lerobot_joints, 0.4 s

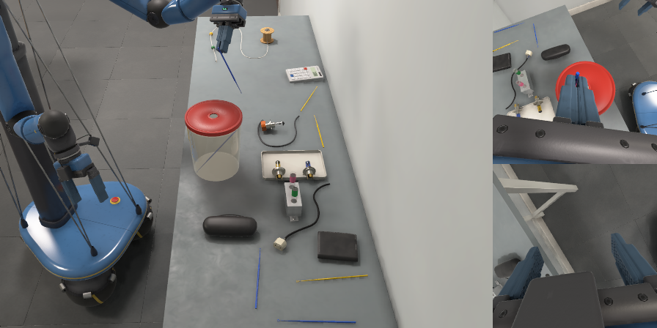R joints 30 0 124 0 -99 65, 439 -423 138, 37 -21 -91, -92 5 -38, 94. L joints -4 60 67 52 -110 104, 692 6 414, 2 -74 -67, -96 18 -22, 3. Torso joints 693. Base. Camera 1133 -1216 1096, -22 72 -66, 96 29 0
{"right_j1.pos": 30.1, "right_j2.pos": -0.1, "right_j3.pos": 124.0, "right_j4.pos": 0.0, "right_j5.pos": -98.9, "right_j6.pos": 65.2, "right_grip.pos": 100, "left_j1.pos": -4.2, "left_j2.pos": 59.8, "left_j3.pos": 66.6, "left_j4.pos": 51.6, "left_j5.pos": -110.0, "left_j6.pos": 104.2, "left_grip.pos": 3, "t1.pos": 692.6, "forward.pos": 0.0, "left.pos": 0.0, "turn_left.pos": 0.0}

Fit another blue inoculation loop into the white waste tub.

{"right_j1.pos": 30.0, "right_j2.pos": -0.1, "right_j3.pos": 124.1, "right_j4.pos": 0.0, "right_j5.pos": -99.0, "right_j6.pos": 65.2, "right_grip.pos": 100, "left_j1.pos": -7.4, "left_j2.pos": 58.5, "left_j3.pos": 62.4, "left_j4.pos": 60.8, "left_j5.pos": -104.2, "left_j6.pos": 115.6, "left_grip.pos": 0, "t1.pos": 692.6, "forward.pos": 0.0, "left.pos": 0.0, "turn_left.pos": 0.0}
